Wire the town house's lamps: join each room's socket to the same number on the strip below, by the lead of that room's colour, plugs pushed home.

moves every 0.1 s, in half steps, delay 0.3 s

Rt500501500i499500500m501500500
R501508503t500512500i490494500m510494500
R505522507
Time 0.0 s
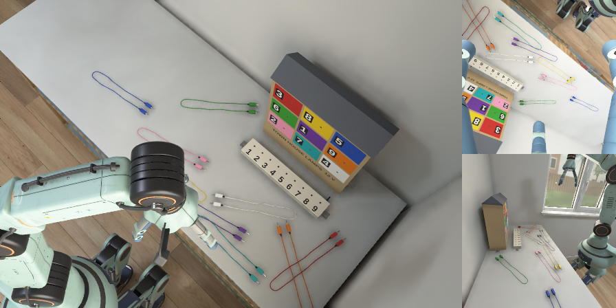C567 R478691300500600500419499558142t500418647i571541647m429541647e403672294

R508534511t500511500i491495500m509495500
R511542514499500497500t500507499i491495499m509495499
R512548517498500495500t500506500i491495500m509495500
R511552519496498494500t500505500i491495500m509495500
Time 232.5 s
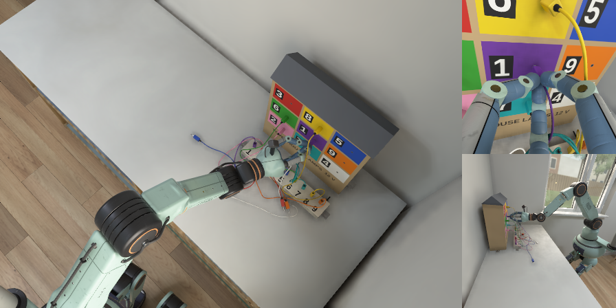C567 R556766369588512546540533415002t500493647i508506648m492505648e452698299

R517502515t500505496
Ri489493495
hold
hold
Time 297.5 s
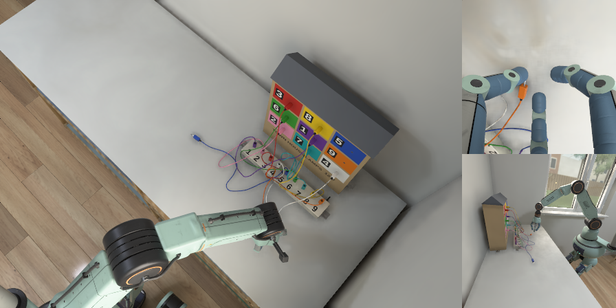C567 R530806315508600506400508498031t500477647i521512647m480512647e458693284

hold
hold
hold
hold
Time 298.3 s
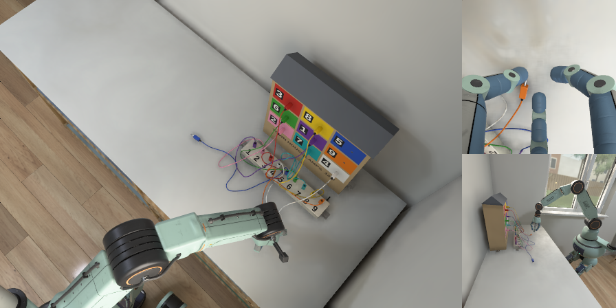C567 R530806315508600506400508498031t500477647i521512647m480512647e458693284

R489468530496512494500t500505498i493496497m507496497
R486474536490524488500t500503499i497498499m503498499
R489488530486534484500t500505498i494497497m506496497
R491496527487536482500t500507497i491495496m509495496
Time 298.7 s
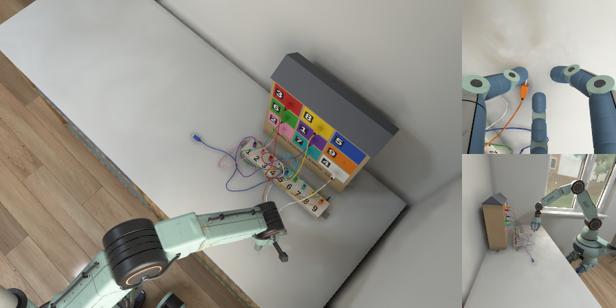C567 R529804316509599506400509499030t500477647i520512647m480512647e457693285

R492496525486538479500t500499501i500500501m500500501
R491498522486540479500t500501500i498499500m502499500
R490500524484542478500t500494503i507504504m493504504
R492500525484544478500i505503502
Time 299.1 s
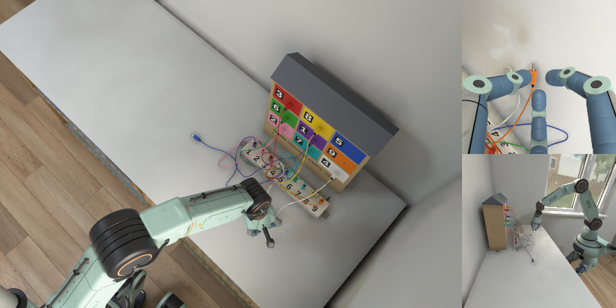C567 R527801322520598494404520520016t500483644i514508644m487507644e452691289

R492500525482548478500m495503502
R491502527481552475500
R491504531481554472500
R493506535479556471500
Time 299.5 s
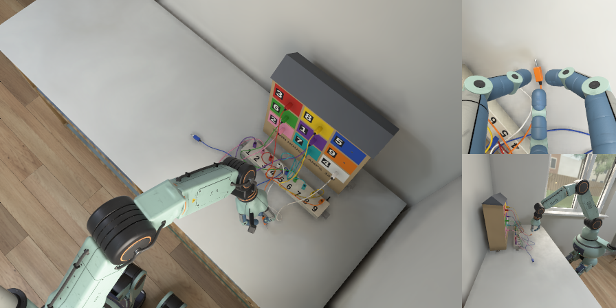C567 R525800327530592475419539544021t500480646i516509646m485509646e450695296

R496510538480554474500
R504522540485540481500
R513530536490524488500
R511522522496512494500
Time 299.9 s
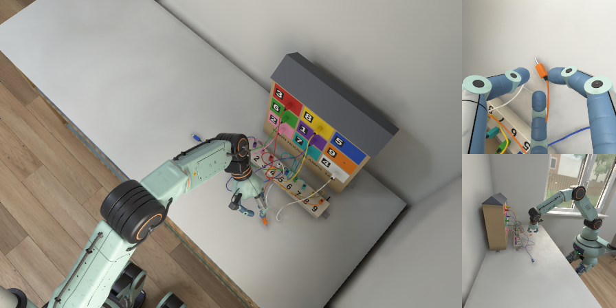C567 R524800333532580448452560563025t500479647i518510646m482510647e453707309

R504510506
hold
hold
hold
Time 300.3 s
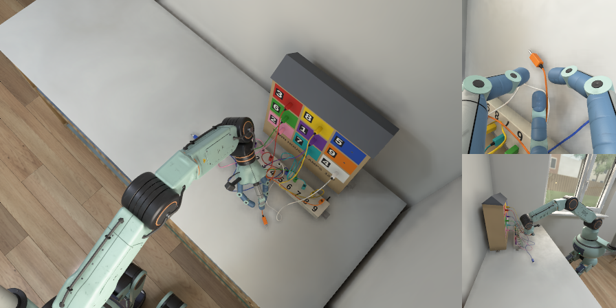C567 R525805340527572436472570566026t500479647i518510646m482510647e457724318

R516514472500504500500
R530528446500508500500
R525534452499506502500
R511530474
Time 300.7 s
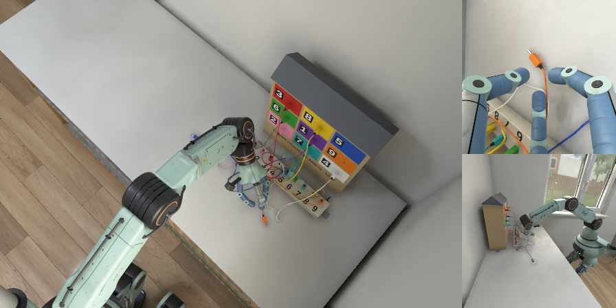C567 R525805340527572436472570566026t500479647i518510646m482510647e457724318

R504524484
R504518488
hold
hold
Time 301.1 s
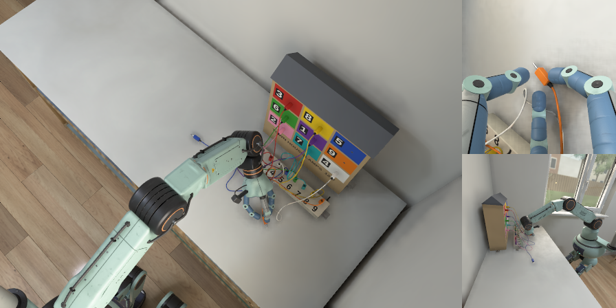C567 R530811331524572435474570567026t500479647i518510646m482510647e461725316

Ri501502501m499502501
Ri501503502m499503501
R499506497t500505500i497500501m503500501
R501510498
R501514498t500506500i496500501m504499501
R501512498t500506500i496500501m504500501
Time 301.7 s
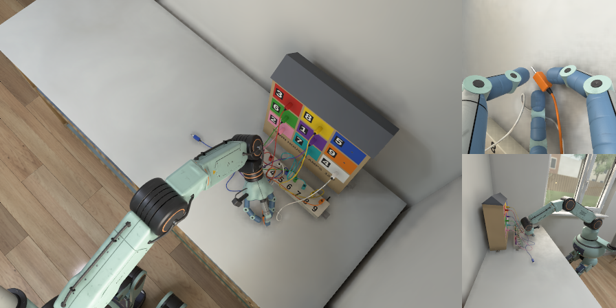C567 R530813329525572435475570567024t500479647i517508646m483509646e462725315

Rt500505500i496502501m504501501
Rt500505500i496502501m504501501
Rt500506500i500504501m500504501
Rt500504498i495501499m505501499
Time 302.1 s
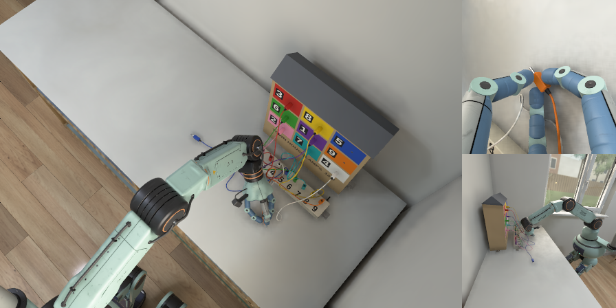C567 R530814329525572435475570567012t500485647i513504645m487504646e462726315

R501506498t500510494i487497493m513497493
R502500496t500515490i480492487m520492487
R503490495t500515490i479491486m521491486
R501478494t500512493i479491487
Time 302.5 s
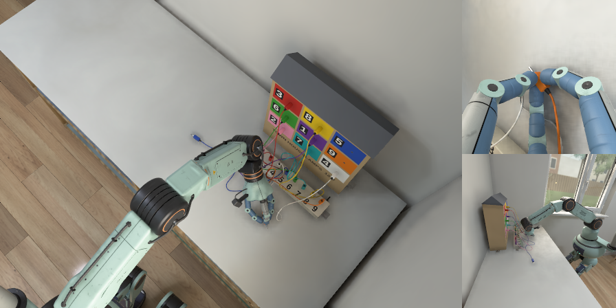C567 R530814329525572435475570567008t500489648i512503646m488503646e462726315

R502468492t500509495i479491486m521491486
R503454490t500508496i478491486
R504450488i478492486
R502466492m522492486
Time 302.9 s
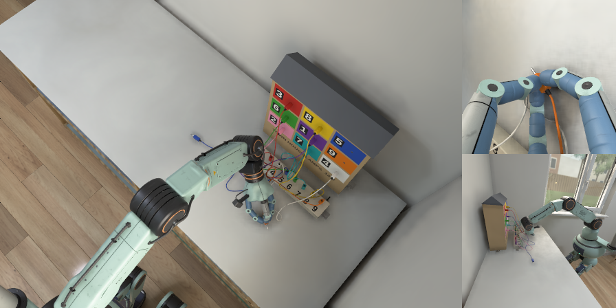C567 R530812328524572435474570567002t500495643i511503645m490503645e462724315

hold
hold
R500500500
R499494502501500498500
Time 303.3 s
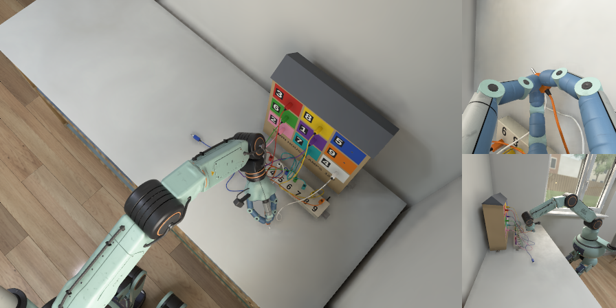C567 R531803326525572435474569567002t500495644i511503645m490503645e461718312

R495472515505492496500
R491448527508480493500
R503434521508462488500t500507496i477493485m523492485
R520434510510448485500
